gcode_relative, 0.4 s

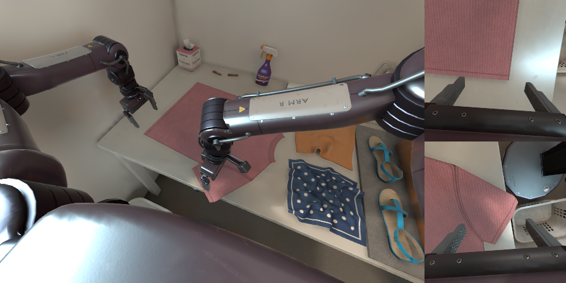R 349 97 109, 0 0 -100, -99 17 0, 110. L 501 482 111, 5 -5 -100, -98 18 -5, 110. Base. Head 20 54. Camera 124 29 628, 55 20 -81, 34 -94 0

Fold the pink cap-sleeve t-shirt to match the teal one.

T2 G91 G1 X-11.4 Y9.1 Z-10.7 A2.5 B2.3 C0.5 S110.0
